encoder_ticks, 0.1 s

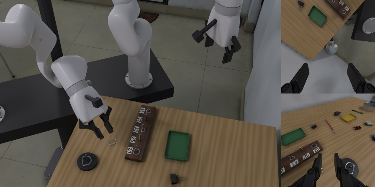R joints 64 21 9 132 72 -46 -34, 412 74 111, 78 29 -55, 35 -94 1, 31. L joints -51 -23 19 113 10 88 -118, 391 485 322, 4 -3 -100, -99 -11 -4, 89. Camera 1092 -41 1009, -64 24 -73, 34 94 0
2775,2283,2153,3555,2872,1521,1667,31,1464,1783,2259,3335,2164,3053,705,89

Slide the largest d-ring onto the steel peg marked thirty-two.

2815,2327,2167,3532,3007,1410,1689,31,1464,1782,2258,3336,2164,3052,705,89
